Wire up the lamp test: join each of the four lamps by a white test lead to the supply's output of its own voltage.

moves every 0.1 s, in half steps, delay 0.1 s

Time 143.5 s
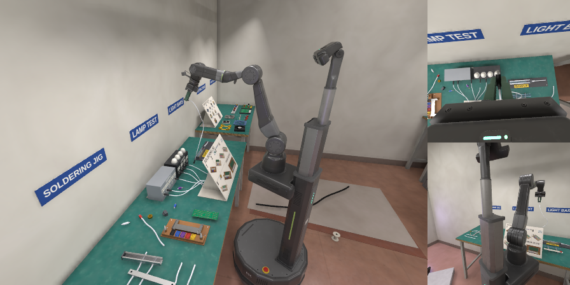C526 R451600614459591510523500597011e553544558

R516604480499500492500
R507604477499500494500
R504602471497500494500
R503598463497500494500
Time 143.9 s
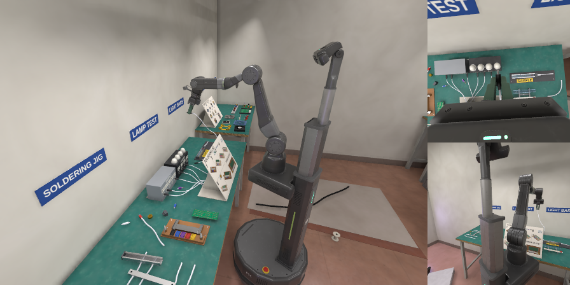C526 R453620610463593509523500597011e552544558

R502596455499500494500
R499590448499500494500
R498588440499500494500
R496586434497500494500
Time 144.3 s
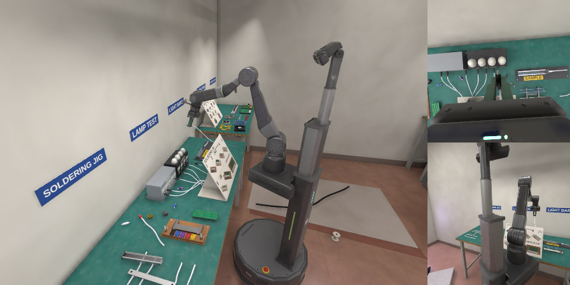C526 R453641601468594508523500597011e546547556

R495582432497500494500
R495580430499500494500
R493578426499500494500
R488572423498500496500
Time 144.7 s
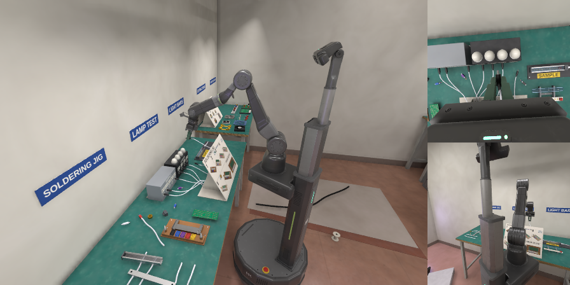C526 R451660587472596507523500597011e538551552

R488570421498500496500
R486566419
R484564417
R481560414
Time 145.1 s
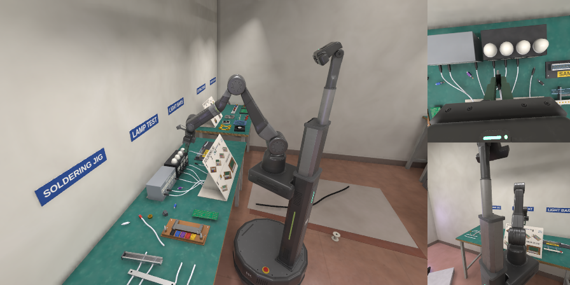C526 R448675570475597506523500597011e528557546

R481558412
R481558412498500498500
R479558412
R479558412
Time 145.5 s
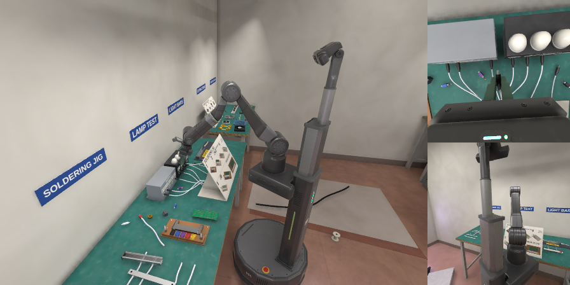C526 R444689551476597506523500597011e520564536

R481556414
R483552426
R482548440
R485544460500498502500
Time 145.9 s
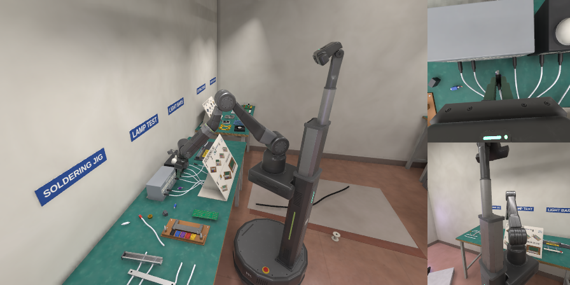C526 R439701533476597506524500597011e512574525

R487540477
R487536492500500504500
R488534498
R492526501500500504500
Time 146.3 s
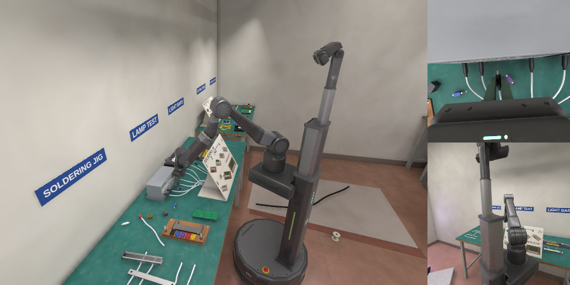C526 R435711527475597506523500597011e507581521

R494516503500500504500
R500508502
R500502500
hold
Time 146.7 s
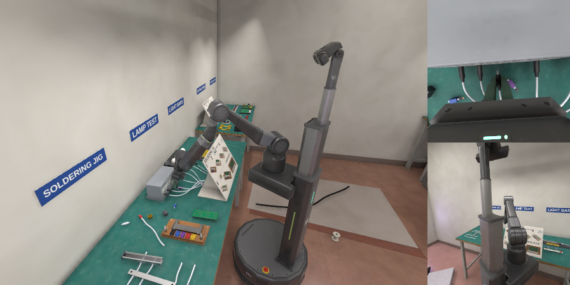C526 R433715527473596506523500597011e505585521

R502498500
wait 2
R493500505
R485500510500500498500
R483500508
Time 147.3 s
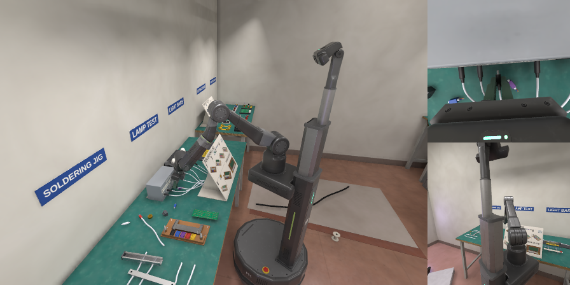C526 R433716527473596506523500597011e504586521

R487498506
R486496504
R484496504
R480496504
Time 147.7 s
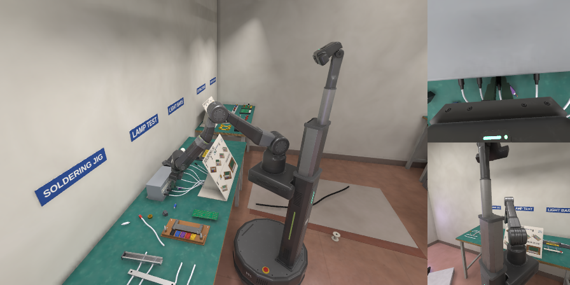C526 R430716529475597506523500597011e503588522

R479498507
R479498507
R481498506
hold
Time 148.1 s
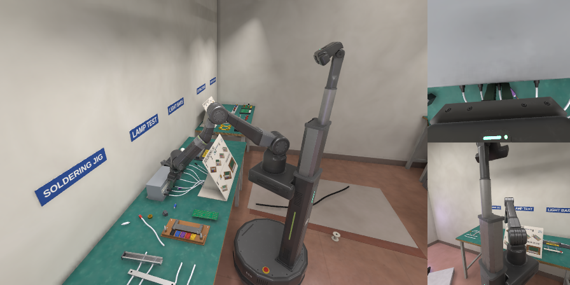C526 R428716529476597506523500597011e502589522

hold
R490498503
R498498502
R500498502
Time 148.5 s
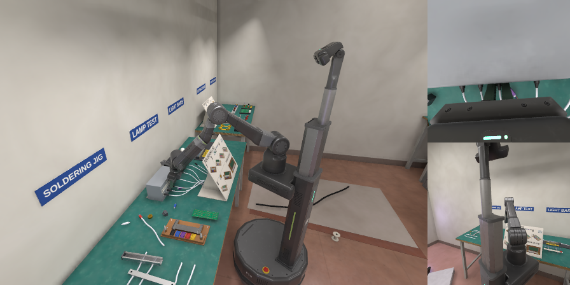C526 R428716529476597506523500597011e502589522

R504498501
R504498501
hold
R506498501
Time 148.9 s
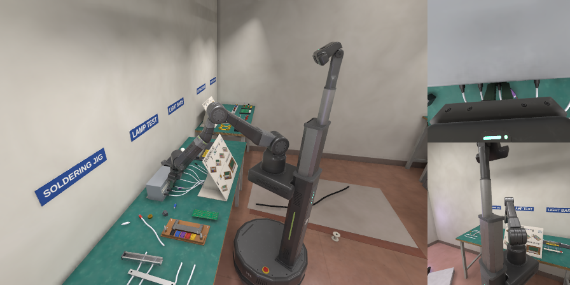C526 R428716529474596506523500597011e502588522

hold
hold
R504498501
hold
R502498502
R502498502500502500516
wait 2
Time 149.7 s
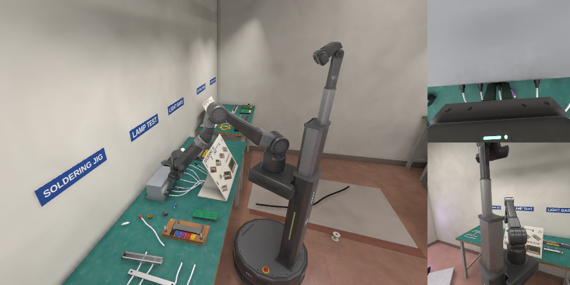C526 R428716529474596506523500597011e502588522

hold
R504496500
R506482497
R508466499
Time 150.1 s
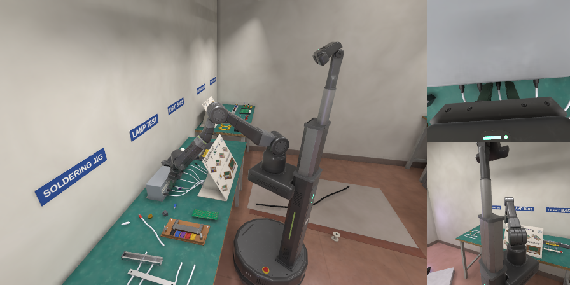C526 R428715529474596506524500597027e502588522

R513454504
R516452514500504500500
R523466539500508500500
R528484565502512500500
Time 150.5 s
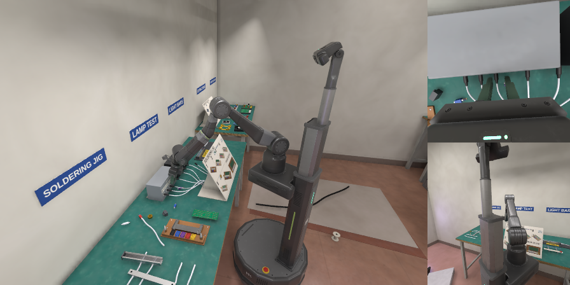C526 R430706531474596506525500597027e506581523

R535498588502518500500
R539504598500520500500
R539506604500520500500
R539506604500520502500
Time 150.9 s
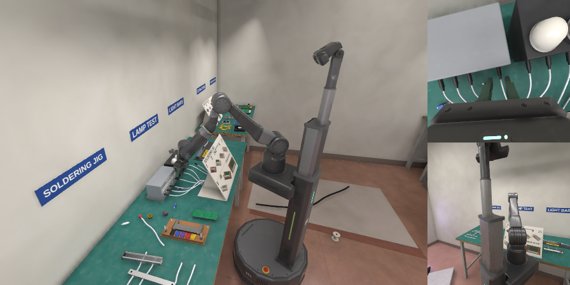C526 R438706550475596510537500593027e508577532

R539506604502520502500
R539506604502520502500
R539506604502522502500
R541506604502522502500
